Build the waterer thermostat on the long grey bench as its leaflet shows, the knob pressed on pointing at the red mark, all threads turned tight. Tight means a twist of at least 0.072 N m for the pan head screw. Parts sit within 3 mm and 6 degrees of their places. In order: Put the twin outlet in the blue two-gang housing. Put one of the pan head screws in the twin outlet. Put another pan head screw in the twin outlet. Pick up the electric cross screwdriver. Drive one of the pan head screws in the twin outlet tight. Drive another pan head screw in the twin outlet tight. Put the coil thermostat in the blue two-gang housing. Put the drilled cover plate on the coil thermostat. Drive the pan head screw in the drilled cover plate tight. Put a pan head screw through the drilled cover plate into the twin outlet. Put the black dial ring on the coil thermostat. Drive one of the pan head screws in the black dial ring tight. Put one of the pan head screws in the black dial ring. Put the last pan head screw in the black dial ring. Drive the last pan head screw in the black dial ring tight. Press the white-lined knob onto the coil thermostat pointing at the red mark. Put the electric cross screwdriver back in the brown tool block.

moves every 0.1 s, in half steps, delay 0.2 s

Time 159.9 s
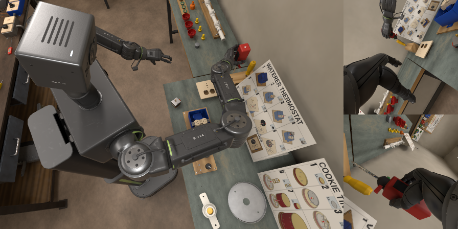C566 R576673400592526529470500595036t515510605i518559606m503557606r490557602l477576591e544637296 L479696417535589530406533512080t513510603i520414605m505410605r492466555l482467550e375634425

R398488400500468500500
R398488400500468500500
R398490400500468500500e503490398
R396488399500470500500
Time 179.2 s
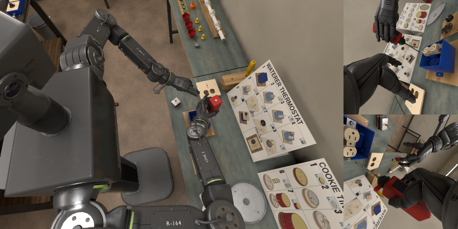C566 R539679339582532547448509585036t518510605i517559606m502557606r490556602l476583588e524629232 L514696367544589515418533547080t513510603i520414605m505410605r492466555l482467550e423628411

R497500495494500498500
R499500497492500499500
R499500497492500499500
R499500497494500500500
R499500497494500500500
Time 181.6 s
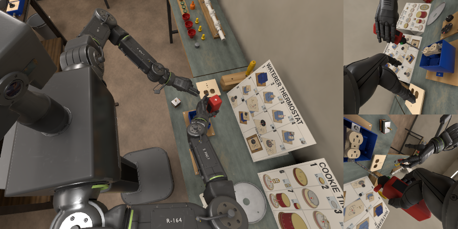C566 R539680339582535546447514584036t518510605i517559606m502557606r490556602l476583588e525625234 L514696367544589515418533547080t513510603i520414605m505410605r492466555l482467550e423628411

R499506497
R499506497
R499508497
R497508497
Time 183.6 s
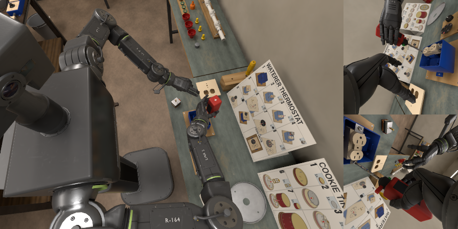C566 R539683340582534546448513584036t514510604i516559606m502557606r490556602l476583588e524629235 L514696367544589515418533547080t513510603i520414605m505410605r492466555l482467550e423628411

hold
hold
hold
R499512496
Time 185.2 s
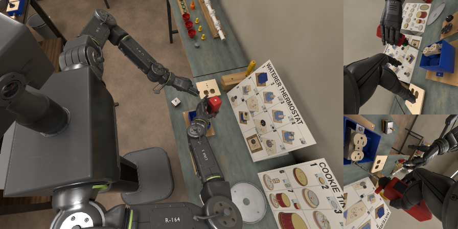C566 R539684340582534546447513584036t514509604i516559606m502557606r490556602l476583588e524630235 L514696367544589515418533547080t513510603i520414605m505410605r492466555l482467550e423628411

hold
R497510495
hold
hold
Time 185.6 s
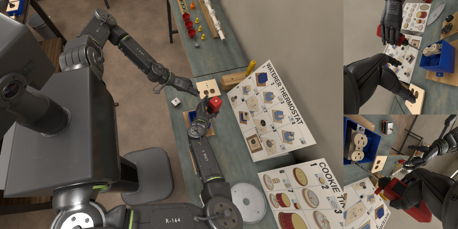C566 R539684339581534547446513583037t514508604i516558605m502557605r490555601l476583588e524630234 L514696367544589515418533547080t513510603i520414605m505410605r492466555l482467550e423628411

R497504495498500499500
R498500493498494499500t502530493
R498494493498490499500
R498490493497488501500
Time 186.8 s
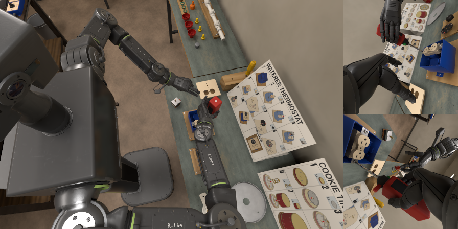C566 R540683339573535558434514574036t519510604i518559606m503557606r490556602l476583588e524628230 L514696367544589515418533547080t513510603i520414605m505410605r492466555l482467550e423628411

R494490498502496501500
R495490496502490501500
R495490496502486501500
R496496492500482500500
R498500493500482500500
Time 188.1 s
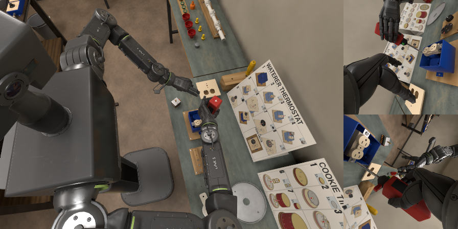C566 R539681339564534569424513564036t519510604i517559606m502557606r490555602l476583588e523631227 L514696367544589515418533547080t513510603i520414605m505410605r492466555l482467550e423628411

R499484497
R497474495
R499468491
R502464473
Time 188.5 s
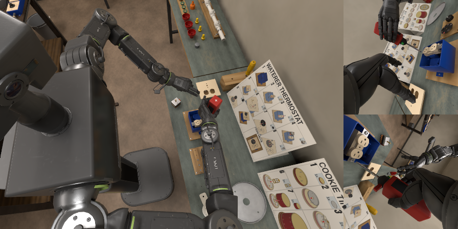C566 R539680339564535569424513564036t519510604i517559606m502557606r490555602l476583588e523630227 L514696367544589515418533547080t513510603i520414605m505410605r492466555l482467550e423628411

R508468448502500501500
R515474414504500501500
R521480389506502502500
R523484371508502502500
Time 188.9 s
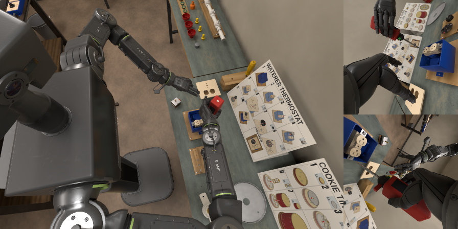C566 R540675335564534569424513564036t519510604i517559606m502557606r490555602l476583588e524625224 L514696368544589515418533547080t513510603i520414605m505410605r492466555l482467550e423628411

R524486365508502501500
R525488363508502501500
R526488361506502500500
R526488361506502500500
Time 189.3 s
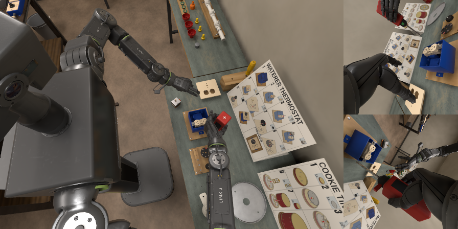C566 R543673318564533569425510565036t519510604i517559606m502557606r490555602l476583588e518628205 L514696367544589515418533547080t513510603i520414605m505410605r492466555l482467550e423628411

R526488361506502500500
R526488361508502501500
R528488362508504501500
R527488364508504501500
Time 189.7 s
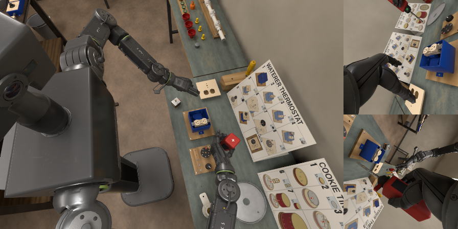C566 R548671294565531570425506566036t519510604i517559606m502557606r490555602l476583588e506631188 L514696367544589515418533547080t513510603i520414605m505410605r492466555l482467550e423628411

R527488364
R524488371506502500500
R522488379506502500500
R518490397506502502500
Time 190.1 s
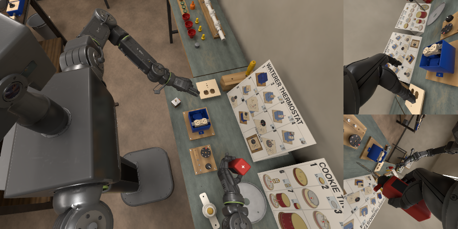C566 R552670272566528570426503568036t519510604i517559606m502557606r490555602l476583588e494629177 L514696367544589515418533547080t513510603i520414605m505410605r492466555l482467550e423628411

R515490414506502502500
R511492439
R507496458
R504496476
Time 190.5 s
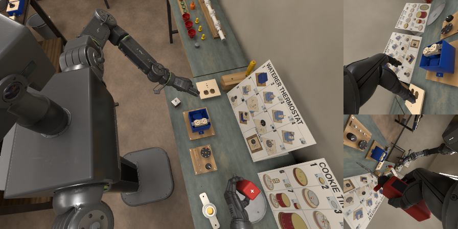C566 R555668256566527570427501568036t519510604i517559606m502557606r490555602l476583588e488626171 L514696367544589515418533547080t513510603i520414605m505410605r492466555l482467550e423628411

hold
hold
hold
hold
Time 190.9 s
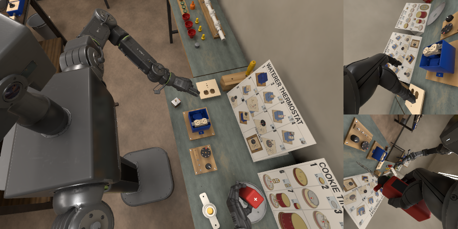C566 R556668252566526570427500568036t519510604i517559606m502557606r490555602l476583588e487625170 L514696367544589515418533547080t513510603i520414605m505410605r492466555l482467550e423628411

hold
hold
R497498503
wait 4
L496502501497496501500t500495501i500504500m500507500
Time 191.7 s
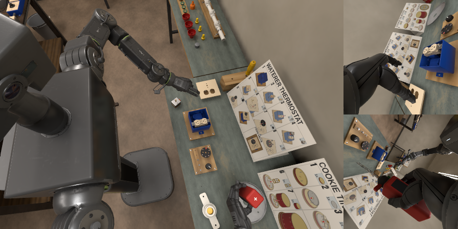C566 R556668252566526570427500569036t519510604i517559606m502557606r490555602l476583588e487625170 L514696367544589515418533547080t513510603i520414605m505410605r492466555l482467550e423628411

L491506501497490503500t500490501i500509500m500512500
L486512504492478506500t500492501i500509500m500513501
L481516507489470507500t500495500m500506500
L477520507486462510500t499496500i501499499m500504500
L477524507486458510500t499498500m500501500
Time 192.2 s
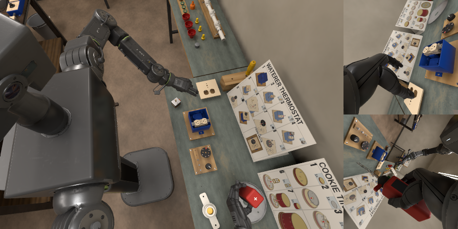C566 R556668252566526570427500569036t519510604i517559606m502557606r490555602l476583588e487625170 L514696367542590515415532543067t513502605i519423606m505421605r492466555l482467550e423629411

L475526507486456512500t500493501i500501500m500504500r499500499l500500499
L475526507486454512500t500499500i500499500m500501500r499500500l500500501
L474526509486454512500t500495500i500502500m500502500l500500499
L474524509486454512500t500501499m500499500r500500501l500500501
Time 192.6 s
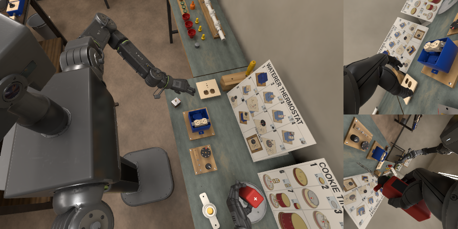C566 R556668252566526570427500569036t519510604i517559606m502557606r490555602l476583588e487625170 L510700369533593516407530521062t512498605i520423606m505424605r492466555l482467550e422632410

L476524509486456512500t500499500i500501500m500501500l501500500
L474526509486456512500t500502500m500499500l500500501
L474526509484456512500m500499500
L474526509484454512500
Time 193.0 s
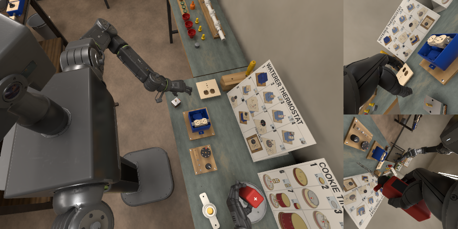C566 R556668252566526570427500569036t519510604i517559606m502557606r490555602l476583588e487625170 L506705370523596515403524494058t513496605i520425606m505426605r491467556l482467550e421637407

L476526509486454512500
L476526509486454512500
L476526509486456512500e504524487
L475524511486456512500
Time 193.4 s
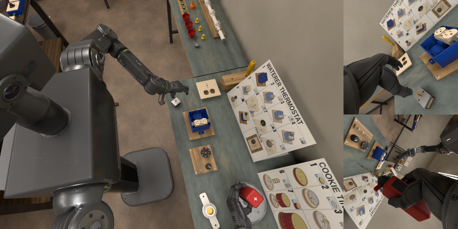C566 R556668252566526570427500569036t519510604i517559606m502557606r490555602l476583588e487625170 L503708371514598511406517472059t512497605i520424606m505425605r492467556l482467551e420641405

L476524509486460512500
L479520508486464510500
L483516507489472507500
L488512505494480506500
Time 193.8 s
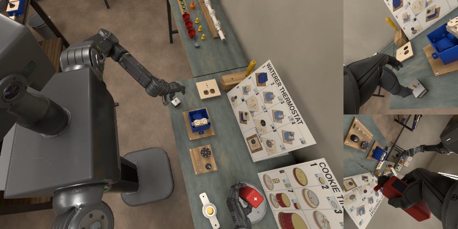C566 R556668252566526570427500569036t519510604i517559606m502557606r490555602l476583588e487625170 L499713372505600506415507448060t512497605i520424606m505425605r492467556l482467551e421645403

L491506503497488503500
hold
hold
hold
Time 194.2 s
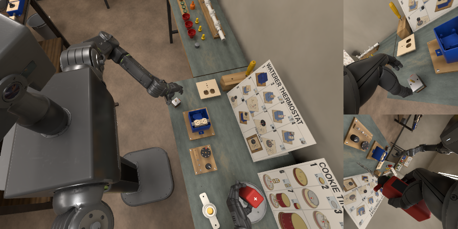C566 R556668252566526570427500569036t519510604i517559606m502557606r490555602l476583588e487625170 L496716373500600500424500435060t512497605i520424606m505425605r492467556l482467551e421647402

hold
hold
hold
L499500504
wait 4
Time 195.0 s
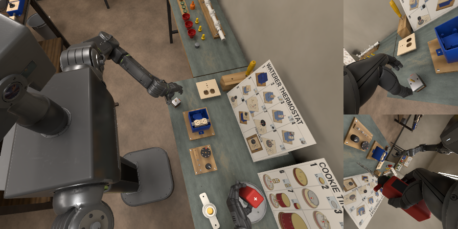C566 R556668252566526570427500569036t519510604i517559606m502557606r490555602l476583588e487625170 L496716374500600500424500435060t512497605i520424606m505425605r492467556l482467551e420647402

L498512499
L498526499
L498548499
L497562501500498500500
L497562501
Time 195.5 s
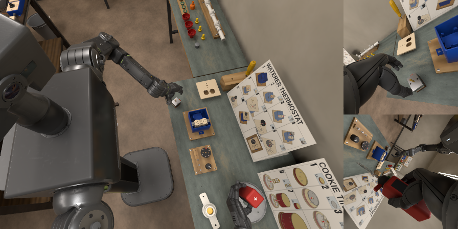C566 R556668252566526570427500569036t519510604i517559606m502557606r490555602l476583588e487625170 L496717374500600500424500435060t512497605i520424606m505425605r492467556l482467551e420648401

L497552501
L498540499
L498532499
L498524499
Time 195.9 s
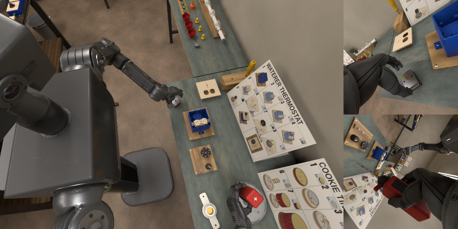C566 R556668252566526570427500569036t519510604i517559606m502557606r490555602l476583588e487625170 L496727374499600500425500434060t512497605i520424606m505425605r492467556l482467551e420653397

L497516501
hold
hold
hold
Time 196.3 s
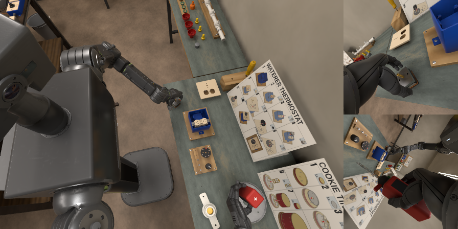C566 R556668252566526570427500569036t519510604i517559606m502557606r490555602l476583588e487625170 L497731374500600500425500434060t512497605i520424606m505425605r492467556l482467551e421655395

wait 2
Lt500496500i500504500m500505500
hold
Lm500505500
Lt500496500i500504500m500505500
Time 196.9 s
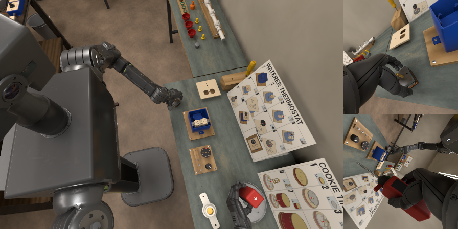C566 R556668252566526570427500569036t519510604i517559606m502557606r490555602l476583588e487625170 L496732374500600500425500434056t512495605i520426606m505427605r492467556l482467551e421655395

Li500504500m500505500
Lt500496500i500504500m499500500
L498500499t500497500i500504500m500498500
Lt500501500i500505500
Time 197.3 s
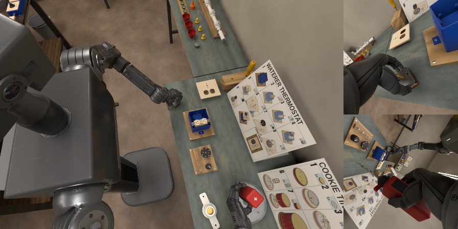C566 R556668252566526570427500569036t519510604i517559606m502557606r490555602l476583588e487625170 L496732374500600500425500434048t513492605i520430606m505432605r492467556l482467551e421655395

Lt500501500i500500499m500501500
Lt501492499i499504499m500505499r500500499l500500499
Lt501489499m500506499r500500498l501500498
Lt501488499i500505500m500506499r500500497
Lt500488499i500507500m500508499l501500498
Lt500486498r500500498l500500498
Lt501485498i499508499m500509498r500499498
Lt501483498i499509499m500510498l500500498
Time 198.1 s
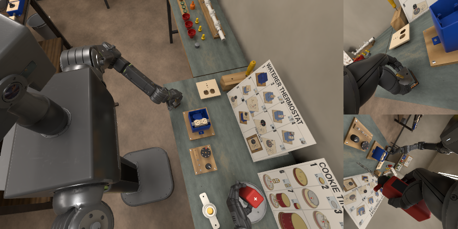C566 R556668252566526570427500569036t519510604i517559606m502557606r490555602l476583588e487625170 L497732374500600500425500434044t513490605i520434605m505431605r492467553l482467548e421655395

L497498501
L497492501t502481497i499510498m500512497r500499498l500499499
L497484501
L498472499t502478496i499511498m500512497l500499499
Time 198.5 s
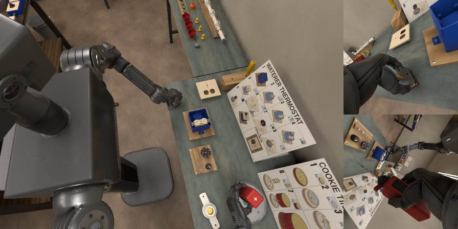C566 R556668252566526570427500569036t519510604i517559606m502557606r490555602l476583588e487625170 L497732374500600500425500434044t512489605i520434606m505432606r492466551l482467546e421655395

L501460498500502500500t502477495i499513498m500510498l500499499
L509446490500510500500e510476522
L521430480500520500500t502475494i499514497m499511497r500499499l500500499e517472526
L536418467500532500500e527470528
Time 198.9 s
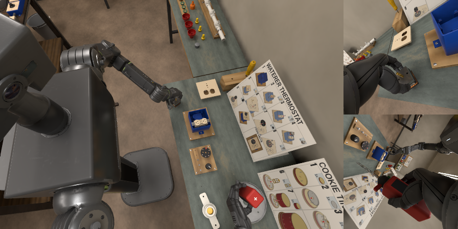C566 R556668252566526570427500569036t519510604i517559606m502557606r490555602l476583588e487625170 L497727373500600500425500434039t513487605i520436605m505435605r492465550l482466545e420654396

L547408458501542498500t502473493i499515497m499512497r500499498
L553408452500546500500t502472492m500513496l500499499
L556412449500548500500t503471491i498516496
L563432442500542500500t503470491i498517496m500514496
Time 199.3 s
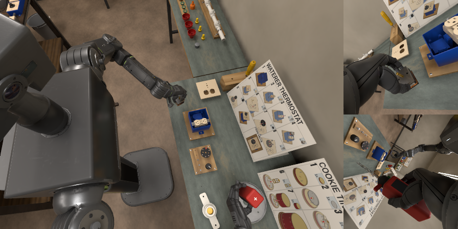C566 R556668252566526570427500569036t519510604i517559606m502557606r490555602l476583588e487625170 L502716369500600500416500446038t512487605i520436605m505436605r492464549l482466544e424649400

L570454438498534499500
L577478430499526497500
L582494428499522497500
L577506430501518498500
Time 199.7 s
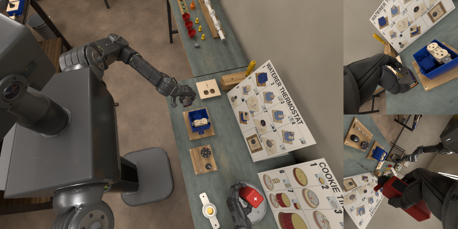C566 R556668252566526570427500569036t519510604i517559606m502557606r490555602l476583588e487625170 L513705359500600501405500468038t512486604i520436605m505435605r492464548l481465544e431649401

L565512441500514500500
L543518459
L521520480
L506516494499502497500
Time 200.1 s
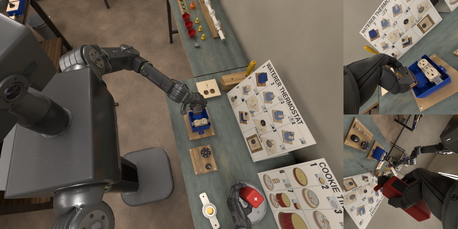C566 R556668252566526570427500569036t519510604i517559606m502557606r490555602l476583588e487625170 L525706348500600501402500478038t512486604i520436605m505435605r492464548l481465544e443657393

L498512499
hold
hold
L497500501
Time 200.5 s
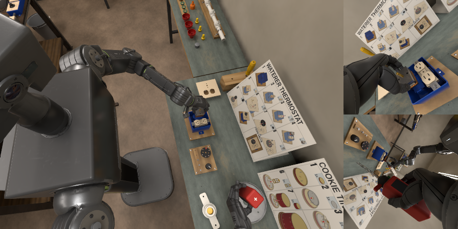C566 R556668252566526570427500569036t519510604i517559606m502557606r490555602l476583588e487625170 L527708347500600500402500479038t512486604i520436605m505435605r492464548l481465544e445659390

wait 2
L495502503501500498500
L495506503499500496500
L493512502499498491500e491500503
L492516504499498489500
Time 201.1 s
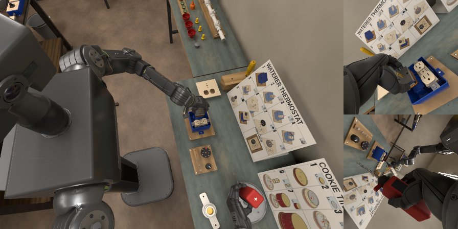C566 R556668252566526570427500569036t519510604i517559606m502557606r490555602l476583588e487625170 L527709347501600500402501479038t512486604i520436605m505435605r492464548l481465544e445659390

L492520504499498491500
L495522503
L497522501
L498522499
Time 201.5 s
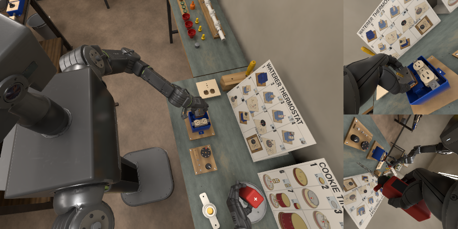C566 R556668252566526570427500569036t519510604i517559606m502557606r490555602l476583588e487625170 L527711347505600500402505478038t512486604i520436605m505435605r492464548l481465544e443660390

L497522501
L497522501
L496520501
L496518501
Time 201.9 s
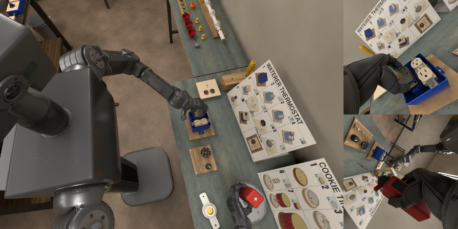C566 R556668252566526570427500569036t519510604i517559606m502557606r490555602l476583588e487625170 L527715347506600499403506478038t512486604i520436605m505435605r492464548l481465544e442661389

L497514501
hold
L497504501
hold
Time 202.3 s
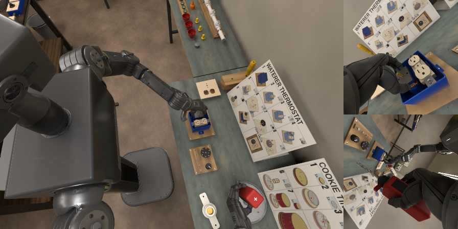C566 R556668252566526570427500569036t519510604i517559606m502557606r490555602l476583588e487625170 L527718347506600499403506478038t512487604i520436605m505436605r492464548l481465544e442662388

L497502501
hold
L497502501
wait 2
Lt502484497i499509498m500507498
Lt501500500i500501500m500501500
Lt500501500i500499500m500499500
Lt500501500i500498500m500498500
Lt500501500i500498500m500497500
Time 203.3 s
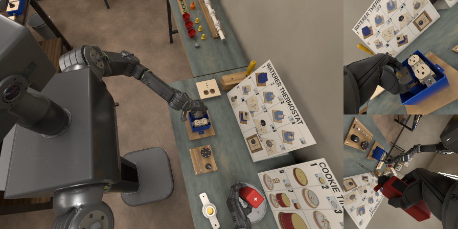C566 R556668252566526570427500569036t519510604i517559606m502557606r490555602l476583588e487625170 L527719347506600499403506478041t513489604i520435605m505435605r492464548l481465544e442662388

Lt500502500i500497500m500497500
Lt500508500i500492500m500492500r500500501l501501502
Lt500505500i500491500m500495500r500502505l500501502
L497500501t500503500m500497500l501503503
Li499500500r500501502l500502503
L497496501t500499500i500503500r500500502l500500502
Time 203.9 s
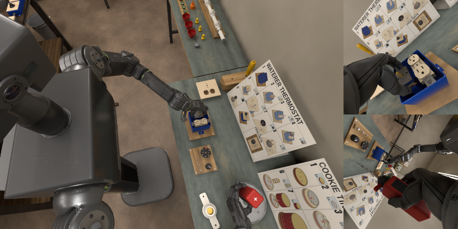C566 R556668252566526570427500569036t519510604i517559606m502557606r490555602l476583588e487625170 L527719347506600499403506478051t513493605i520429605m505429605r492464548l482465544e442662388

L497492501i500503500l500500502
L497482501
L497472501r500500502
L497458501l501500501
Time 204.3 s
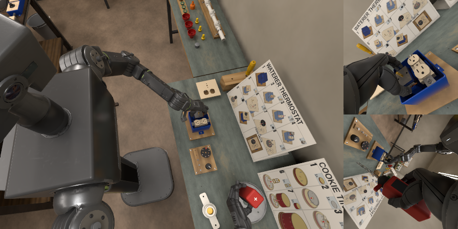C566 R556668252566526570427500569036t519510604i517559606m502557606r490555602l476583588e487625170 L527719347506600499403506478053t512494604i520427605m505428605r492466553l482467548e442662388

L498444499
L497440501r500501501l500500501
L497448501
L496464501
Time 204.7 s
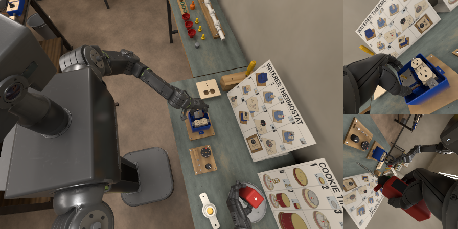C566 R556668252566526570427500569036t519510604i517559606m502557606r490555602l476583588e487625170 L527713347506600499403506478053t512494604i520428605m505428605r492466555l482467549e442660389

hold
hold
hold
hold
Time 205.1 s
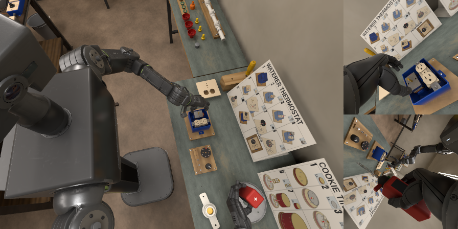C566 R556668252566526570427500569036t519510604i517559606m502557606r490555602l476583588e487625170 L527707347506600499403506478053t512494604i520428605m505428605r492467555l482468550e442659391

hold
Li500499500
Lt500504501i499495501m500498501r500501504l501500501
Lt500510501i498490501m499492501r499499521l501502512
Lt500514499i498486499m498486500r497478542l499492532
Lt500513498i498489498m498486499r497451542l494465540
Lm499490499r499449526l493447526
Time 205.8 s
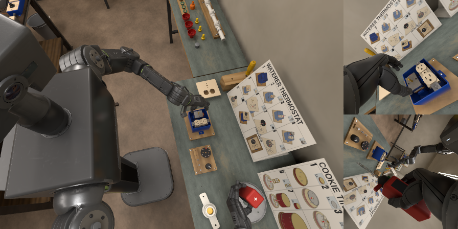C566 R556668252566526570427500569036t519510604i517559606m502557606r490555602l476583588e487625170 L527706347506600499403506478061t512498605i519422606m505425606r492468561l483469552e442659391

Lr500467507l494457508
Lr501485499l499478496
Lr500491499l501490495
L500498506501500498500t500496501i500504501m500505500r500499499l501497499
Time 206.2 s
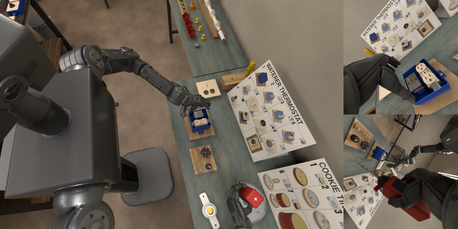C566 R556668252566526570427500569036t519510604i517559606m502557606r490555602l476583588e487625170 L527706347506600499403506478080t512510603i517411604m503411605r490419604l476423591e442659391

L506498514502500494500t500491502i500502501m500502500
L513500531505500485500t501481503i500507502m500505501
L523500552509500473500t500497501i500502500m500501500e484488516
L532500569514500464500t500504499m500502500e477486518
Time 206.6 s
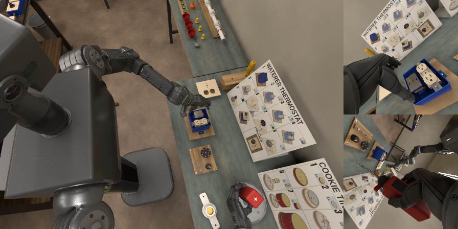C566 R556668252566526570427500569036t519510604i517559606m502557606r490555602l476583588e487625170 L527706348507600500403507478080t512507604i517414605m503414605r490414603l477416588e442659391

L537500581515500459500
L540502586515500459500
L541506587515500459500
L540512584510500474500
